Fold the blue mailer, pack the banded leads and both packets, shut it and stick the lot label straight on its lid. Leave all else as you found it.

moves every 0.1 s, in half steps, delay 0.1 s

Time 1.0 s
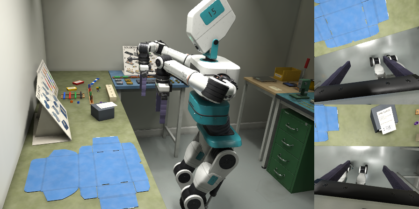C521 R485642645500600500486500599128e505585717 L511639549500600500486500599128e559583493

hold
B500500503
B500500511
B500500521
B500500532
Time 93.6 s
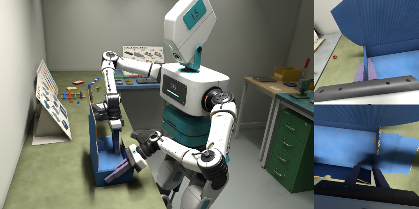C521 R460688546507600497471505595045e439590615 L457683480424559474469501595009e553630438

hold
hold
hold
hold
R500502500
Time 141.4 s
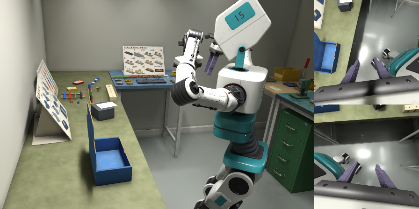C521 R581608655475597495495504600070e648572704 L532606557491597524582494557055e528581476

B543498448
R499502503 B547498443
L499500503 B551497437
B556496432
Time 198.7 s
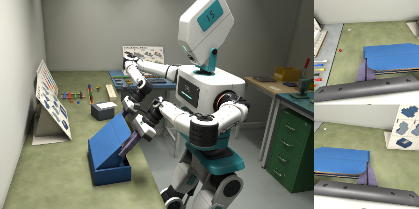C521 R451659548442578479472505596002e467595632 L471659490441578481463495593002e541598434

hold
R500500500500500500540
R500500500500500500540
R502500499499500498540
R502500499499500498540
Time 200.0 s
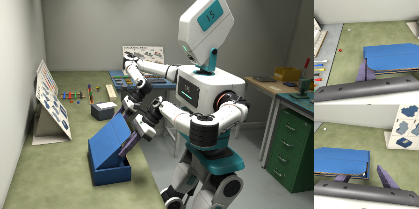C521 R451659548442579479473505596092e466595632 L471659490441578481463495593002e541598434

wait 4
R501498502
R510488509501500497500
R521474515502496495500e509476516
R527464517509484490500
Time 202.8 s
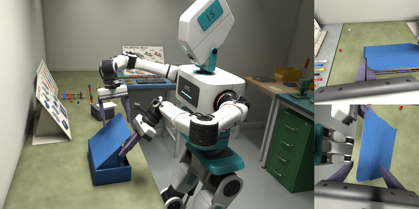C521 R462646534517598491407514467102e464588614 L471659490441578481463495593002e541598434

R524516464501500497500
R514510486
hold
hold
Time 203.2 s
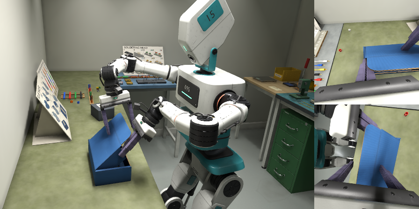C521 R467649525521598493408518466103e465589604 L471659490441578481463495593002e541598434

R500500500
hold
L500502500499500498511
R500498500
hold
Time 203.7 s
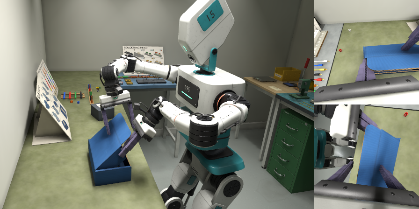C521 R467649525521598493408517466103e465589604 L471659490441578481463495593005e540598434

hold
L505490502502500499500
L516480507503500497500
L525466498503500492500
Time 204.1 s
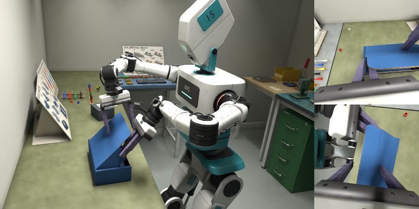C521 R467649525521598493408517466103e465589604 L472658490442579481463495593013e540598434

L534450482504500490500
R500502500 L524450458506502489500
L500468437510504487500
L468492438518504486500
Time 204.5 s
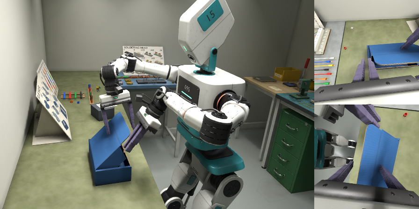C521 R467648525521598493408517466103e465589604 L477648484448584485464494593013e548593430

L441514455524506486500
L425526470528508484500
L422528474529510486500e472516511
R502504499 L422530484529510486500
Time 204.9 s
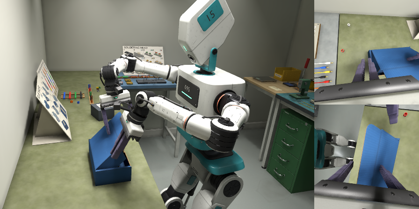C521 R467648525520598493407517466102e465589604 L464652475459591505467480592013e553597428

L422534500527508487500
L424542520525508488500
L431548542520506490500
R508510503501500497500 L435552557516506491500
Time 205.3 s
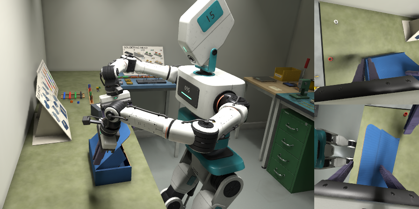C521 R467649525520598493407517466102e465589604 L447660476470592526470465589013e541602434

R523526508501498493500 L437552563516506491500
R531540511 L444550569514506492500
R530548509499500498500 L457546578510504494500e445524570
R525552509499502503500 L470540584509504496500e456516561
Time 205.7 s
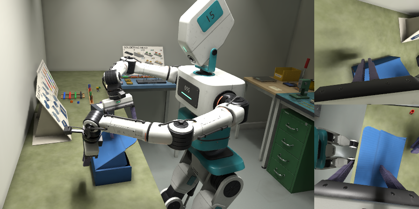C521 R472655527523597493408519465102e464592606 L434671491478590539471456585013e524610449

R521556509497502508500 L479536585506504498500
R506552504495502515500 L492530570503502497500
R482538494493504520500 L509516548
R469524489492504523500e500492506 L514506524
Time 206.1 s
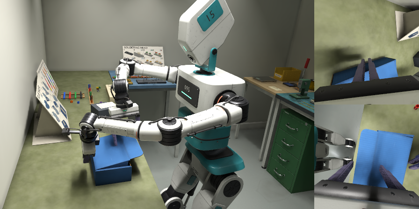C521 R474666528513599490406509466102e463596609 L431678507482589543472454584013e517613461

R469512489493502520500
R475504493494504522500 L503502503502500499500
R477496492488506529500
R477490490487504531500 L508502508
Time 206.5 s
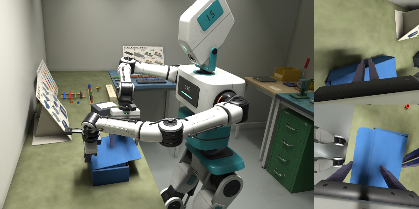C521 R470668527497599485405492469106e463594610 L432678508481588543472453584014e517614460

R471488486488504529500
R461490484490506523506
R451488481
R441488479
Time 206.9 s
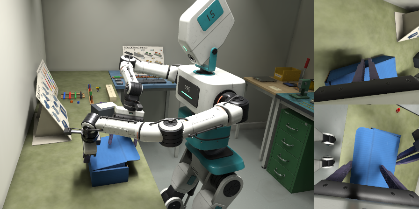C521 R468667526483597480407478470108e464592612 L431678507479588542472453584014e517614460

R436498476496504506500
R441516479501502493500
R441524479506500478500
R452522483507500475500
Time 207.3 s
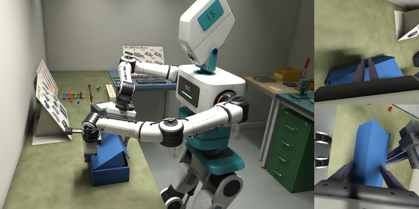C521 R457667522483597480407478470103e464592610 L432678508480588543472453584013e518614460

R474512489
R510496503496500506500e501486508
R545474516492504523500
R564454524493502516500
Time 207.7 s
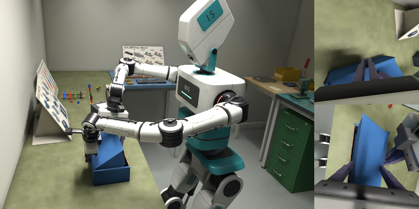C521 R455668521487597481406482471103e463594607 L432678509481588543472453584013e518614460

R563440522503498490500
R545432514508498482500
R528428504502500495500
R514426497497502510500
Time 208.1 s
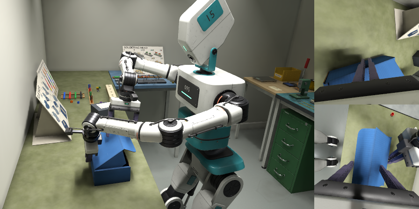C521 R466654525488598481406483471102e465587612 L433678509482588543472453584013e518614460

R505422491495502519500e514448498
R501440491494502518500e514456497
R500472496
R499494498499500503500
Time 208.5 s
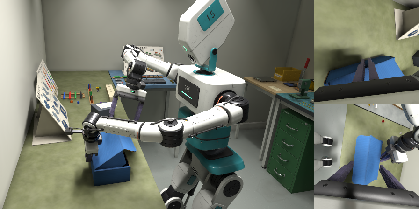C521 R468640523477595478408471473102e467578612 L433678509482588543472453584013e518614460

hold
hold
R504516500499500503460
R510532503498502505500
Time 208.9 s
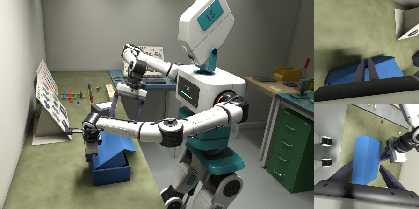C521 R467640523476594478408470473102e468577612 L433678509482588543472453584013e518614460

R510538503498502505500
R509536501498500505500
R507528501
R503522501
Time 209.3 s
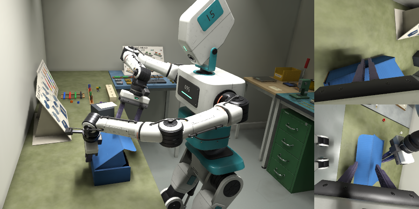C521 R470648523472593476410466474062e467580611 L433678509482588543472453584013e518614460

R492524497501500502500
R485530495498502505500
R488534496494504518500
R493532499492504527500e500500485
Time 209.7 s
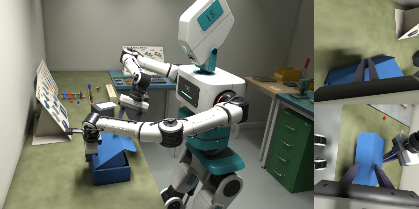C521 R468654523468592476411462476062e466582610 L433678509482588543472453584013e518614460

R494522496
R490512496498500501500
R482510494499500498500
R481514495499500503500
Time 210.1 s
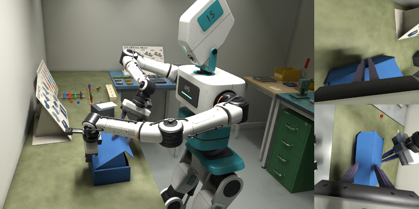C521 R466659522460588473414454478063e466583608 L433678509482588543472453584013e518614460

R480518493498500505500
R480522493
R477518492502500495500
R475514491505498487500
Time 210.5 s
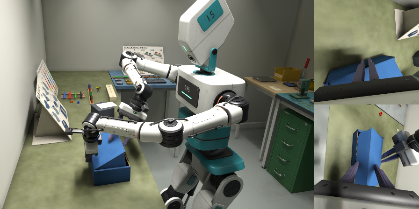C521 R462663521459587473415453478063e465586608 L433678509481588543472453584013e518614460

R484516493502498495500
R495520498498500505500
R500520500497502510500 L503500501
R503518501
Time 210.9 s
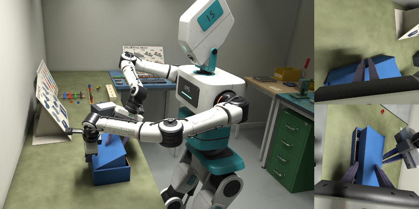C521 R460666520461588474414455477063e464588608 L433678509481588543472453584013e518614460

R507512501501500497500e499500498
R512506504504498488500e500496504
R518506506505498481500e499500509
R520506507506496478500
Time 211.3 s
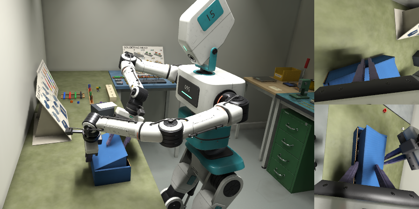C521 R461668521464590475412459476064e464589607 L433678509482588543472453584013e518614460

R518508506510496472500
R516512507512496467500
R515512505513496464500
R512512504513494462500
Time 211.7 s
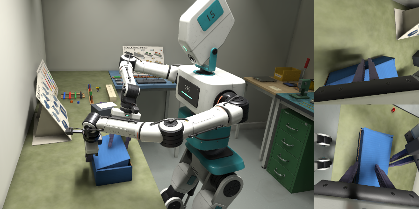C521 R464669522484597481407479471064e464590608 L433678509482588543472453584013e518614460

R512512504513494462500
R512512504510496468500
R509508501507496480500
hold
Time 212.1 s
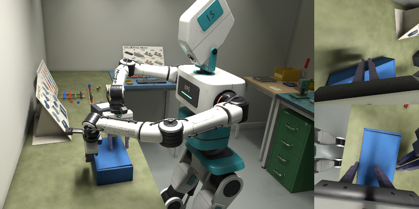C521 R466671522508599488406504468062e464595605 L433678509482588543472453584013e518614460

R506502500
R500500500500500500500
hold
hold
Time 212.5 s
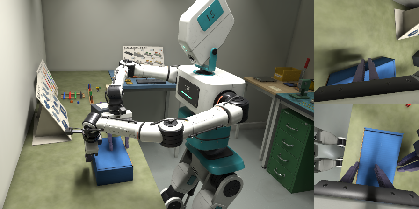C521 R465671522509599489406505467062e464596604 L433678509482588543472453584013e518614460

hold
hold
R504506498502498488500
R508510499504498479500
R508510499505498485500
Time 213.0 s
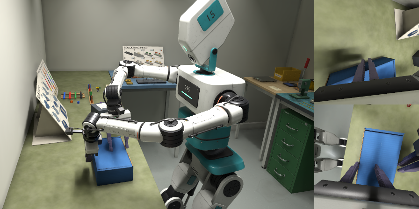C521 R466671522515598490406511467063e463597604 L433678509482588543472453584013e518614460

hold
hold
hold
R506492500 L492492490
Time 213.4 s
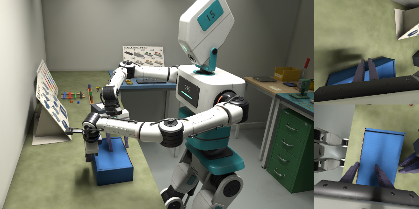C521 R466671522517598491407514467063e464598602 L433678509482588543472453584013e518614460

R505472502 L485478478
R498442512500500500500 L483454470
R490422528498502505500e502454532 L489430468
R475436560495506515500 L501410476496500502500
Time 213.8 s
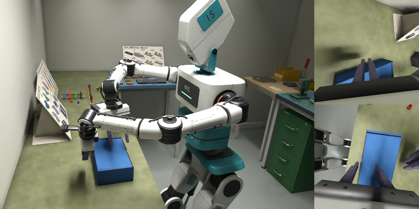C521 R466662524517598491407513467062e464595603 L430671504482588543472453583013e516612461

R464464592495510524500 L513404488491498504500
R460484607492512529500 L524422527482496508500
R457494611491512532500e526490628 L535448564474494511500e512444487
R456500613493512531500e538498625 L537472574471494510500
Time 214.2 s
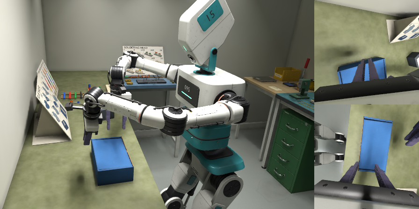C521 R458655544497599485404493474062e466589625 L434652506477591534472460587013e519601457

R458500613493512531500e548512621 L531484565476494510500
R457498611493512531500e559520616 L521492550485496506500
R455496611494512533500e571526614 L513496531491498504500
R456496613494512533500 L508498514
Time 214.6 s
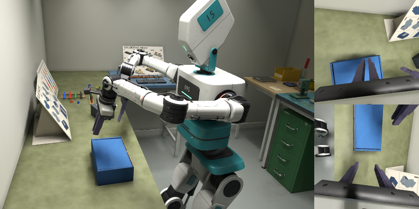C521 R448654569471594481407468484062e477591653 L440649519469594518470473592013e518592459

R458498613493512531500
R458496613493512531500
R458496614493512531500
R461496616493510531500
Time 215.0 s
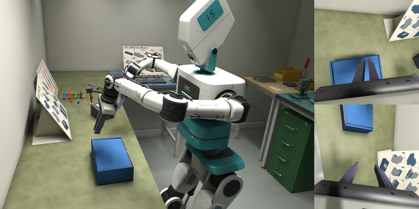C521 R439653594447583479416445494062e499600676 L440649520469594517470474592013e518590460

R468498617495508530500e639548549
R483504615494500528500e655546536
R499510608495490526500e661536518
R513514601499484524500
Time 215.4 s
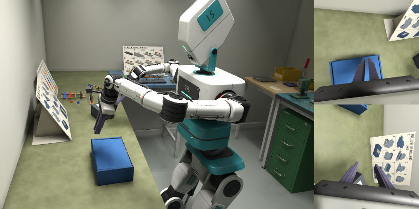C521 R434654620430568477431428499062e530610687 L440649520469594517470474592013e518591460

R519516587498482522500
R519516579499482518500
R516510571500484515500
R514508566502486514500e551528483
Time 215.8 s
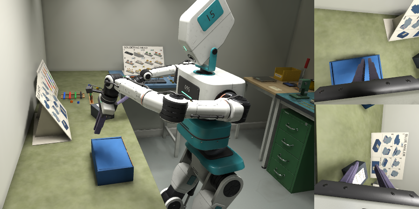C521 R438657639425556466443419491062e558609686 L440649520469594517470474592013e518591460

R515510563502486514500e552582474
R518514570499482518500
R523518583500476522500
R525516587500476522500e502600462
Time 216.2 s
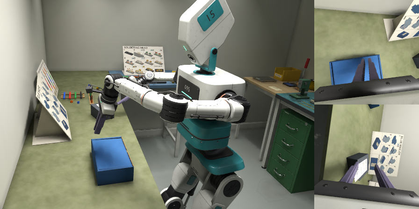C521 R442660655423547457455412486062e569622681 L440649520469594517470474592013e518591460

R525514581499478520500e482576473
R520512563501482517500
R514510544500488511500
R508504525502494506500
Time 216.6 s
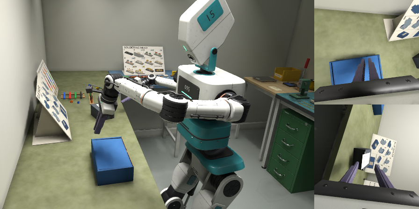C521 R447663671424535445471406481062e566640674 L440649520469594517470474592013e518591459

R502502510
hold
hold
R500500500
R498500501 L498500501
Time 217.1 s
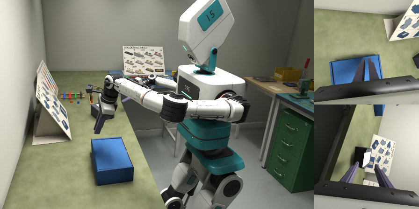C521 R448663673425534444473406479062e565641674 L440649520469594517470474592013e518591460

R495500498 L493500499 B498500500
R490500496 L490500496 B495500500
R487500495 L487500495 B492500500
R484500493 L484498493 B490500500
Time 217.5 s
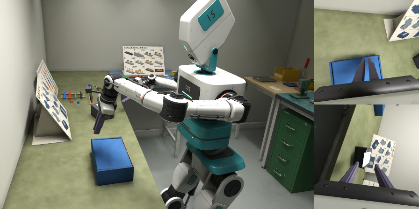C521 R448663673425534444472406479062e565641675 L440649520469594517470474592013e518591461

R479500491 L479500491 B489500500
R477500490 L477500490 B487500500
R475500491 L475500491 B486500500
R475500491 L475498491 B485500500
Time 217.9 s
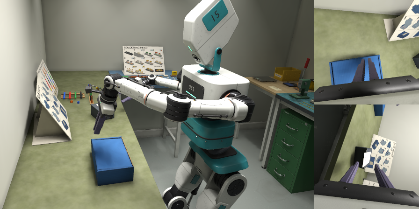C521 R448663673425535444472406479062e566641678 L440649520469594517470474592013e522592465

R472500490 L472498490 B485500500
R472500490 L471500488 B485500500
R474500489 L474500489 B486500500
R477500490 L477500490 B487500500
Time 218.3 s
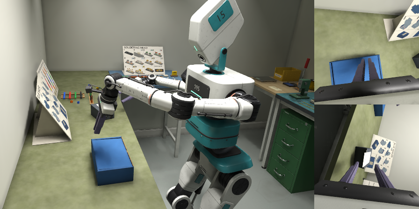C521 R448663673425534444472406479062e568641682 L440649520469594517470474592013e526593471

R477500492 L477500490 B488500500
R480500493 L479502491 B489500500
R484500493 L484500493 B491500500
R489500494 L488500496 B493500500
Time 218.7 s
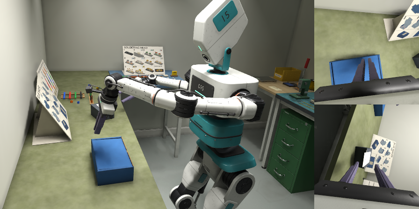C521 R448663673425534444473406479062e569640684 L440649520469594517470474592013e529594477

R492500497 L490500497 B496500500
L495500498
hold
hold
